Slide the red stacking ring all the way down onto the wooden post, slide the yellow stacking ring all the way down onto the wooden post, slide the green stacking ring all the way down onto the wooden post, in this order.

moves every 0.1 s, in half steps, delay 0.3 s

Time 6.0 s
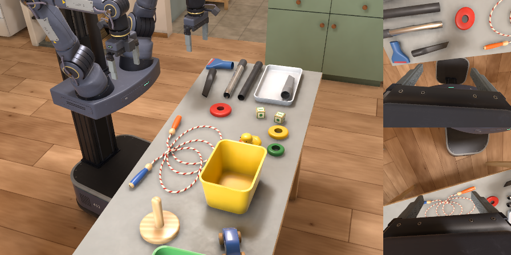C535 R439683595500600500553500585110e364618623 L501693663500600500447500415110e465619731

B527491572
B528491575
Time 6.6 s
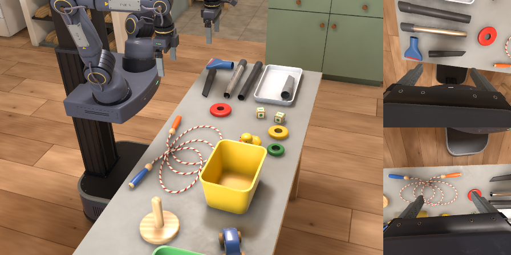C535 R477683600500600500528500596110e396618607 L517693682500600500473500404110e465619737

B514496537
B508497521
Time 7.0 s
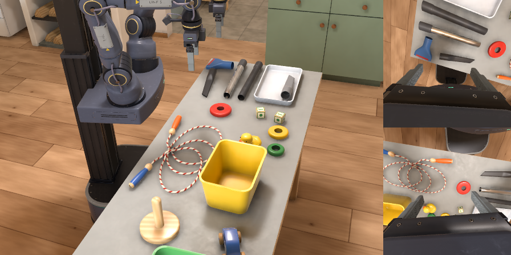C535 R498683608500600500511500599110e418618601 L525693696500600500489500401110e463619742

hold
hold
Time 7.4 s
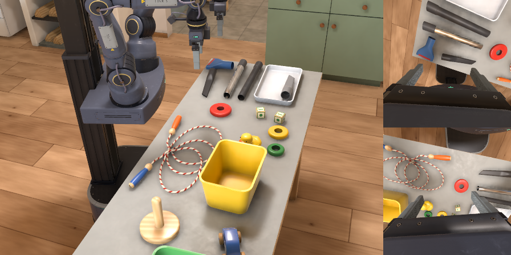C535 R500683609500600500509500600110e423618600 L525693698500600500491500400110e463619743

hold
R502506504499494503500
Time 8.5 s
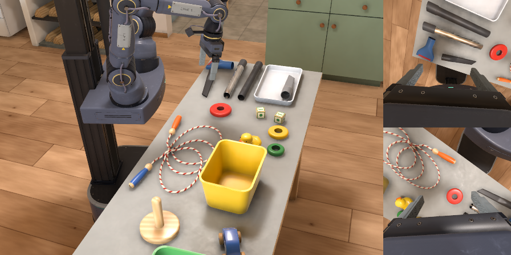C535 R509701617481598492464500593110e444619603 L525693698500600500491500400110e463619742

R530586531483444516500
R526586526482446514500
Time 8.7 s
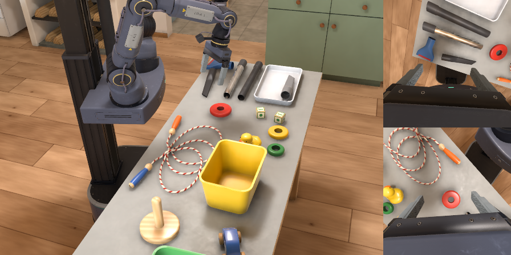C535 R513710621475595483444500583110e456622607 L525693698500600500491500400110e463619742

R518578516483456511500
R511570511486464508500
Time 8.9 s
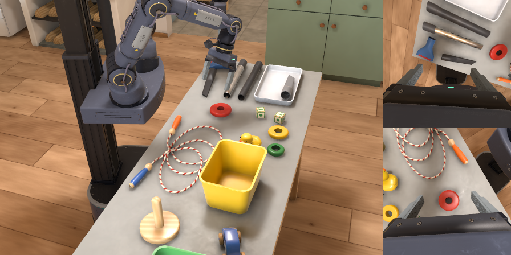C535 R516719624473592471427500569110e467626611 L525693698500600500491500400110e463619743

R504552505491474504500
R502534504496484500500
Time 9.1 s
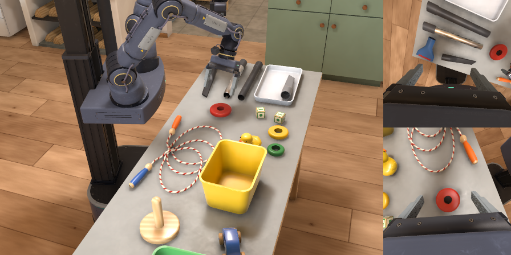C535 R519728626474588461416500554110e476631616 L525693698500600500491500400110e463619743

R498516501497492499500
hold
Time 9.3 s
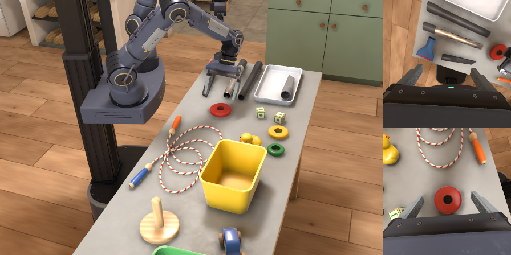C535 R520735627477585453410499543110e482635620 L525693698500600500491500400110e463619743

hold
hold
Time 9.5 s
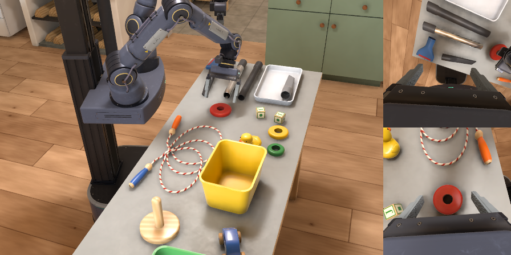C535 R520738628479585451408500539110e484637622 L525693698500600500491500400110e463619743

hold
hold
R498496501
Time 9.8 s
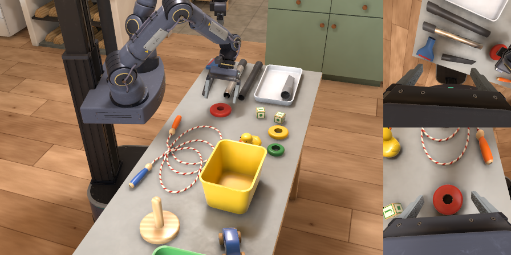C535 R520738628480585451408500539110e484637623 L525693698500600500491500400110e463619743

hold
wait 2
R499510498
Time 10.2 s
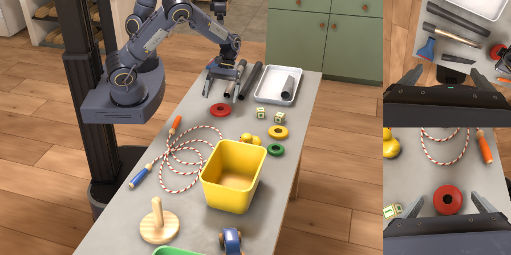C535 R520738628480585451408500539110e484637623 L525693698500600500491500400110e463619743

R499524498
R498542496
R498552496
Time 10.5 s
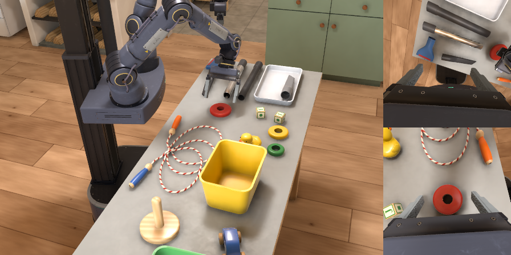C535 R520738628480585451408500539110e484637623 L525693698500600500491500400110e463619743

R497548497
R497532499
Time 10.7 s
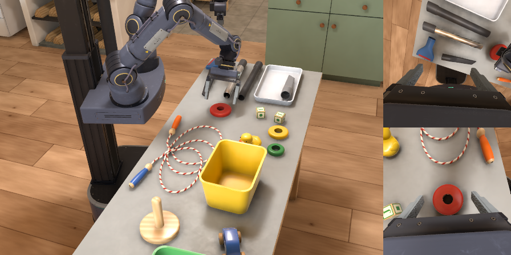C535 R520740627480585451408500539110e485638623 L525693698500600500491500400110e463619743

R498516501
hold
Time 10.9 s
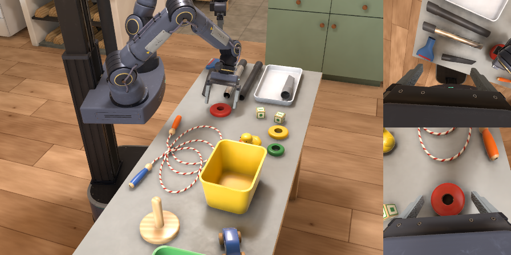C535 R520746627479585451408500539110e488641624 L525693698500600500491500400110e463619743

hold
R498498501500500500469
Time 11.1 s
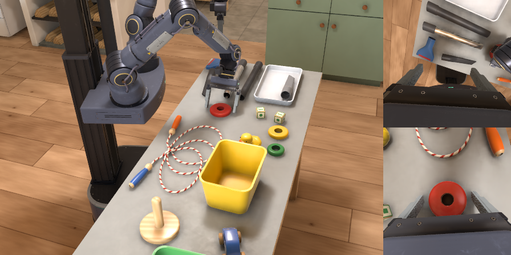C535 R520750627479585451408500539110e489642624 L525693698500600500491500400110e463619743

hold
hold
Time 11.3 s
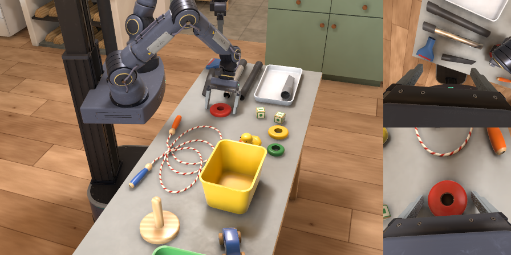C535 R520751627479585451408500539110e490643625 L525693698500600500491500400110e463619743

hold
hold
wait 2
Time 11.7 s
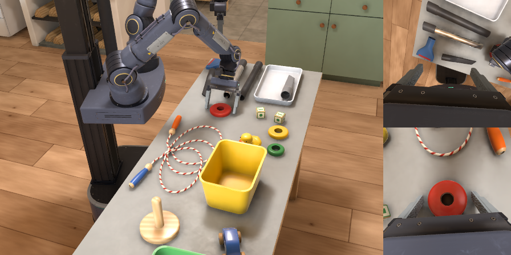C535 R520751627479585451408500539110e490643625 L525693698500600500491500400110e463619743

hold
hold
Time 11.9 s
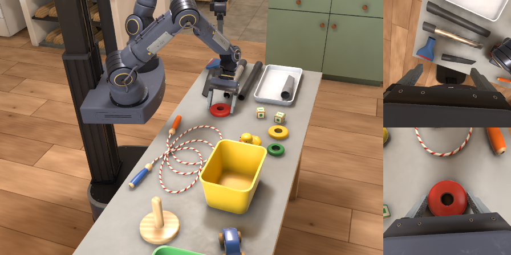C535 R520751627479585451408500539089e490643625 L525693698500600500491500400110e463619743

hold
R498488496
R497474493
R495450487500498500500
R491430480
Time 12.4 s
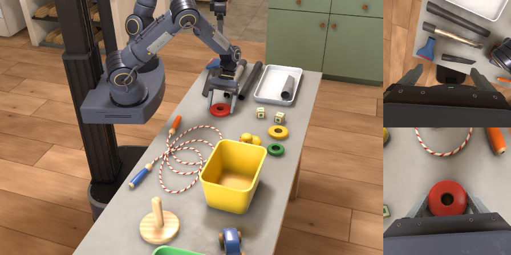C535 R520751627479585451408500539088e490643625 L525693698500600500491500400110e463619743

R486418462500496500500
R479418441500494500500
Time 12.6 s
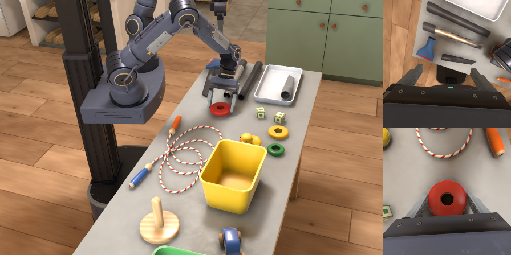C535 R520748626479585451408500539088e488641624 L525693698500600500491500400110e463619743

R470436419500494500500
R467458407500494500500
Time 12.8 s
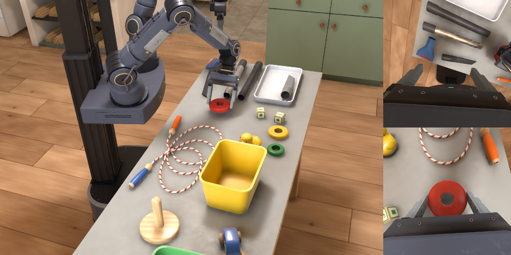C535 R520741624480585451407500538088e484637622 L525693698500600500491500400110e463619743

R464472400498494501500
R463480398498494501500
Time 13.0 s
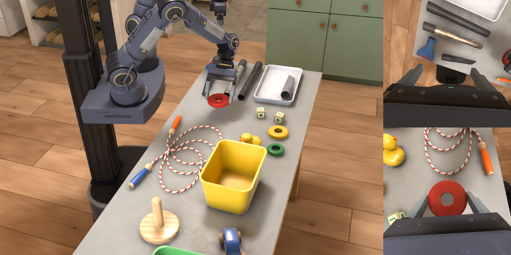C535 R518733619481585451407500536088e477632617 L525693698500600500491500400110e463619743

R463484396500494500500
R463486396500494500500
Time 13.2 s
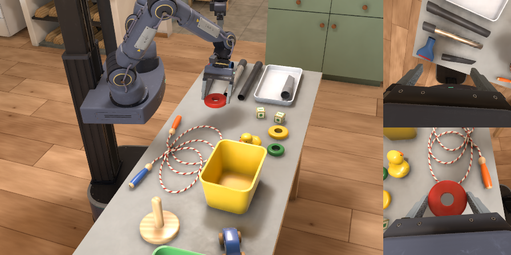C535 R514728609482585451406500534088e470628611 L525693698500600500491500400110e463619743

R463484396500494500500
R463484398498494501500
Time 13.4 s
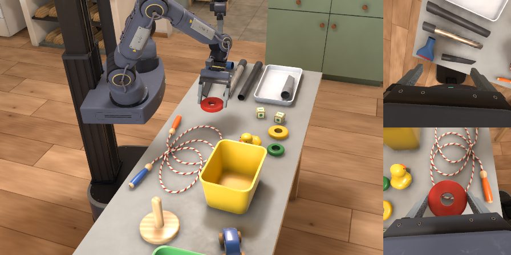C535 R511726598483585450405500531088e464626607 L525693698500600500491500400110e463619743

R463484398498494501500
R463484398500492500500
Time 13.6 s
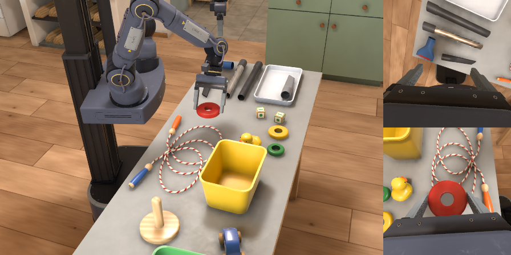C535 R507725587484585450404500529088e458624603 L525693698500600500491500400110e463619743

R463484398499492498500
R463484398499494498500
